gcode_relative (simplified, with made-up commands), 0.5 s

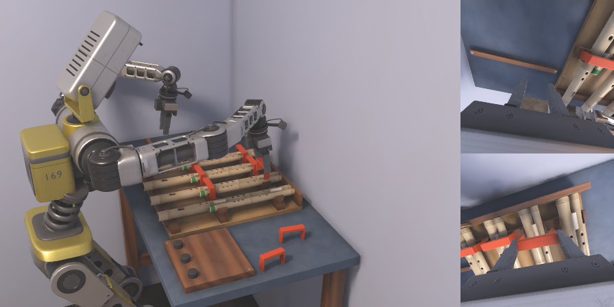R 614 -63 121, 16 -3 -99, -16 -99 0, 74. L 398 307 147, -17 2 -98, -10 -100 0, 40. Base. Camera -226 -1457 988, 41 79 -45, 89 -46 0

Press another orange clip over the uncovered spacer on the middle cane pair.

T1 G91 G1 X4.9 Y7.7 Z-10.3 A0.2 B-0.4 C2.6 S62.2
